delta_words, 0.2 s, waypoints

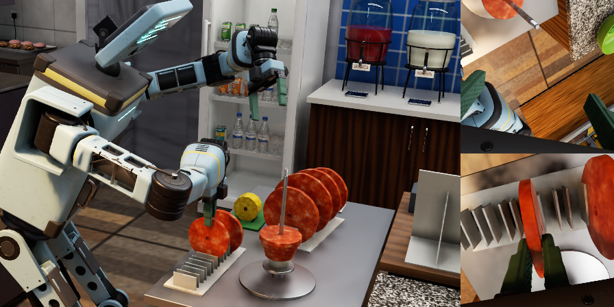R -22 718 1619, 0 100 0, 40 0 92, 13. L 123 380 1612, 11 82 -56, 53 -53 -67, 110. Base. Camera 869, 2 30 95, 100 -5 0

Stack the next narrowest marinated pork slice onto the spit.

R right 3 up 33 tipaway 4 cw 1 tipright 2 close 12 L right 0 B500500500
